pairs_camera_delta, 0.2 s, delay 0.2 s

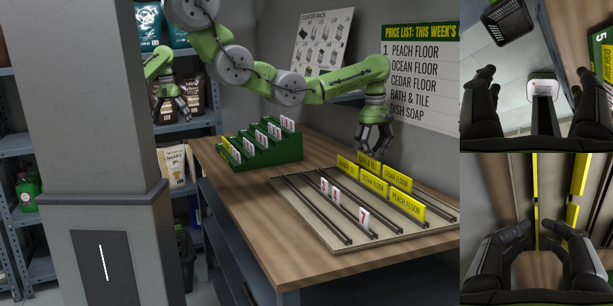R 455 -9 1208, 9 95 31, -97 15 -18, 16, tips 19 -16 146, 18 16 146, -18 16 147, -18 -16 146. L -243 -143 1598, 9 95 31, 98 -2 -21, 126, tips 18 74 147, 18 -74 147, -18 -74 147, -18 74 147. Base. Camera 503, -9 -95 -31

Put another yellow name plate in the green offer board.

R: position x=-1 y=+2 z=+0 rotation rx=-0.2 ry=+0.1 rz=-0.2 grip=+1 thumb thumb_x=+0 thumb_y=+0 thumb_z=+0 index index_x=+0 index_y=+0 index_z=+0 middle middle_x=+0 middle_y=+0 middle_z=+0 ring ring_x=+0 ring_y=-1 ring_z=+0 | base forward=+0 left=+0 turn_left=+0.0
